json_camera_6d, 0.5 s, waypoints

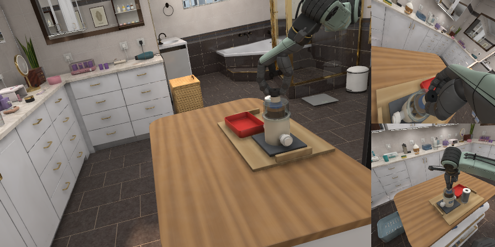R 287 -109 840, 18 90 39, -71 -16 68, 30, tips 20 32 148, 31 80 150, 8 82 149, -13 49 73. Camera 1271, -18 -90 -39
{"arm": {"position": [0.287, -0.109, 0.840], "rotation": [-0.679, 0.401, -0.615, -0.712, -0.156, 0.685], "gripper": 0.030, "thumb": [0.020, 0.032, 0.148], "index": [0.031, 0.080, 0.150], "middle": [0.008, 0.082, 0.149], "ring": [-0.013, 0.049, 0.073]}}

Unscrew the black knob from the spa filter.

{"arm": {"position": [0.287, -0.109, 0.839], "rotation": [-0.478, 0.428, -0.767, -0.860, -0.050, 0.508], "gripper": 0.015, "thumb": [0.021, 0.045, 0.145], "index": [0.030, 0.073, 0.148], "middle": [0.008, 0.076, 0.147], "ring": [-0.013, 0.051, 0.068]}}
